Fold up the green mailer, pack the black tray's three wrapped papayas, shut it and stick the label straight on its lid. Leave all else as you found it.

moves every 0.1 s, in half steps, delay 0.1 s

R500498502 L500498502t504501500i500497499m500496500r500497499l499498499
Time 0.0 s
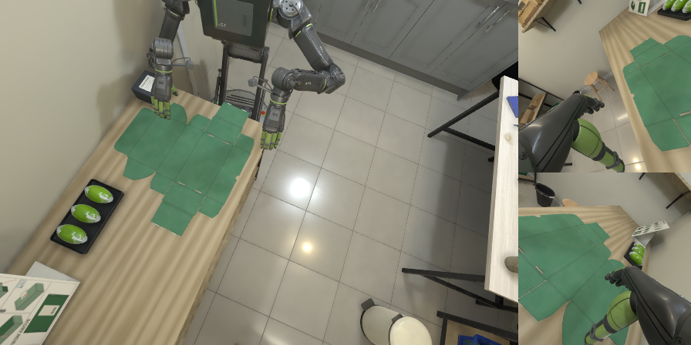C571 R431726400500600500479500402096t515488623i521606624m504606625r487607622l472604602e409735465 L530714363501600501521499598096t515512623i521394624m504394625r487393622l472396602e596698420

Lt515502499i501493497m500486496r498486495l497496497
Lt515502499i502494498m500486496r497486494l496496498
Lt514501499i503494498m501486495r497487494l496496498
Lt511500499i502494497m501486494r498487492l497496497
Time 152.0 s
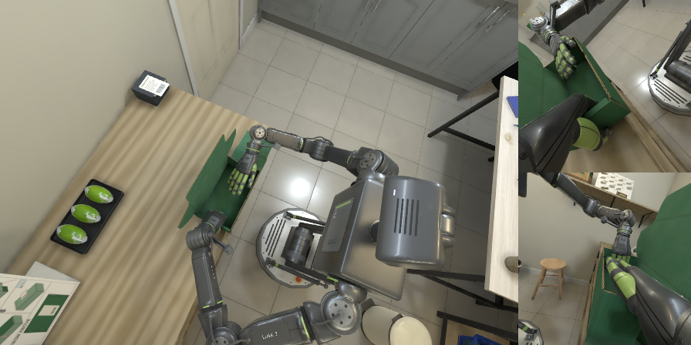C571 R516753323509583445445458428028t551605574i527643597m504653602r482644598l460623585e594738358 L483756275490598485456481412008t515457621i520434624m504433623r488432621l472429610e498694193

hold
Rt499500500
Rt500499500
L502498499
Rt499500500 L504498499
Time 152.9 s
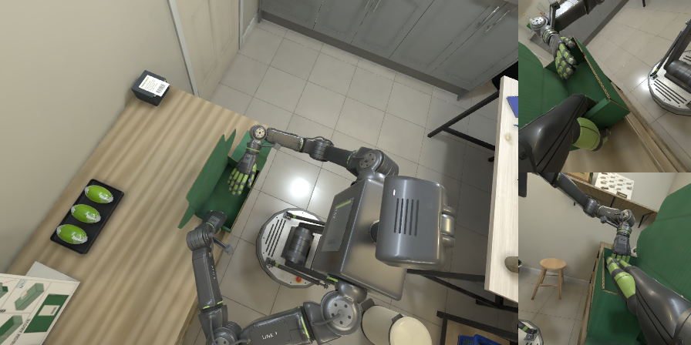C571 R516753323509583445445458428028t550606574i527643597m504653602r482644598l460623585e594738358 L483756275489598485456481412008t515457622i521434624m504433623r488432621l472429610e498694192

hold
Rt500499500
Rt501500500 Lt500509503i500498501m500500502r500502501l500503500
Rt500500501 Li500497501m500501502r500503501l500505500
Rt500501500 Lm500502501r500504501l500505500
Rt499500500 Li500498500r500505500l500506500
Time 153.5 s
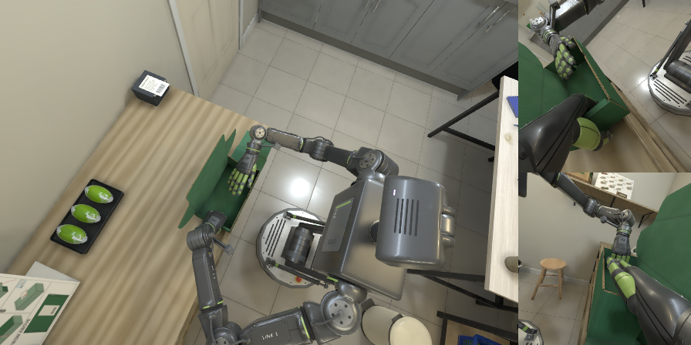C571 R516753323509583445445458428028t550606574i527643597m504653602r482644598l460623585e594738358 L484756275490598485456481412016t515464624i521432625m504433625r488434622l472432610e498694192

Rt501499500 Lt501490497i500505499m500502499r500503500l500502499
Rt502499500 Lt502477491i500512497m500505498r500504499
Rt501500500 Lt504468484i500517495m500508497r500506498l500499500
Lt503476487
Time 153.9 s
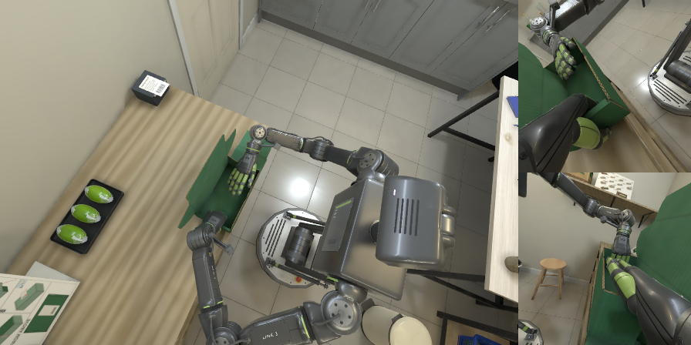C571 R516753323509583445445458428028t551605574i527643597m504653602r482644598l460623585e594738358 L484756275489598485455481412004t516455622i521436624m504435625r488436622l472435609e498694193

Li499514495m500508497l500501500
Rt501499500 Lt503478488
Li499515495
Lt503477488
hold
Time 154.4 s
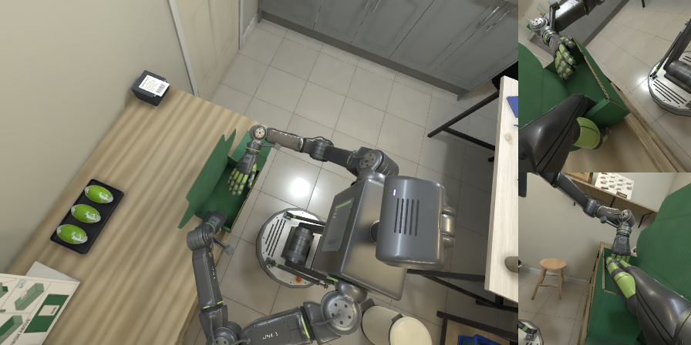C571 R516753323509583445445458428029t552605574i527643597m504653602r482644598l460623585e594738358 L484756275490598485455482412005t516456622i520436624m504436625r487437622l473436609e498694193

Rt501500500 Lt503480490i500512496
Lt501492497i500505499m500503499r500502499
Lt500501500i500499500m500499500r500499500l500499500
Rt499500500 Lt500502500i500498500m500498500r500498500l500498500
Ll500498500
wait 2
Rt501500500
hold
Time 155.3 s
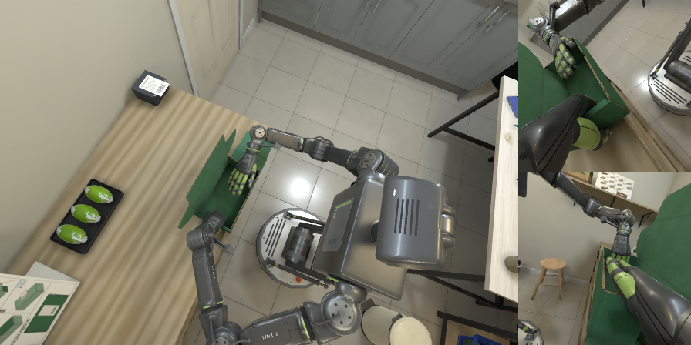C571 R516753323509583445445458428029t552605574i527643597m504653602r482644598l460623585e594738358 L483756275489598485456481412009t516458622i520433624m504433625r487434622l473434609e498694193

hold
Lt499504503i501497501m500504501r500506500l500505500
Rt499500500
Lt500501502m500499500r500501499l500505500
Lt500496500i500499500l500505500
Lt501491497i500505499m500504499r501503499l500498500
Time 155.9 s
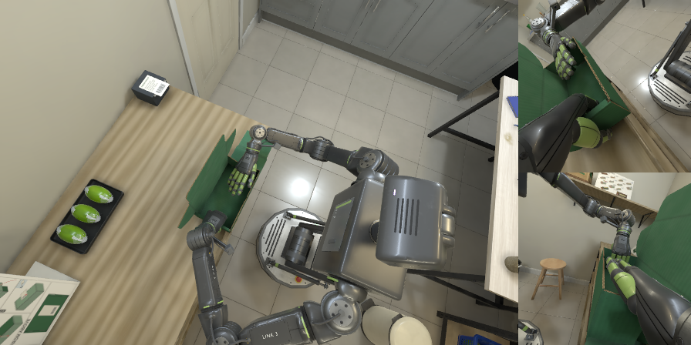C571 R516753323509583445445458428028t551605574i527643597m504653602r482644598l460623585e594738358 L484755275489598485456481412013t515461625i521430625m504434625r487436622l473439609e498694193

Rt501500500 Lt502480491i499512497m501509498r501503499l500498500
Lt504472484i499517495m501512496r501504499
Lt504473485r500505498l500501500
Lm500512496
hold
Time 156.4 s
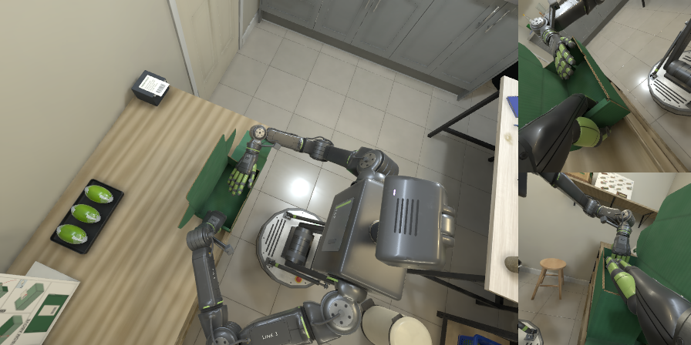C571 R516753323509583445445458428028t552605574i527643597m504653602r482644598l460623585e594738358 L484756275489598485455482412004t515455623i521436624m504436625r487437621l473438609e498694193

hold
L500496498498496489500
L500494498499494479500
L498496500497494477500
L500498498495494478500
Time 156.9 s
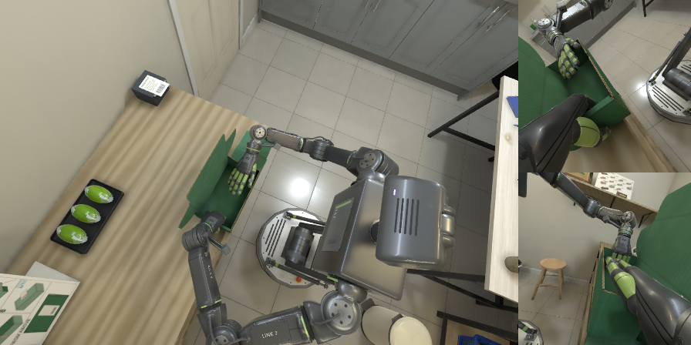C571 R516753323509583445445458428028t551605574i527643597m504653602r482644598l460623585e594738358 L484755275501599484456486411004t515455623i520436624m503436625r487437621l473438609e497695194

L502498499492494482500
L502500499491494486500
L502502499491496487500
L503504497491496487500
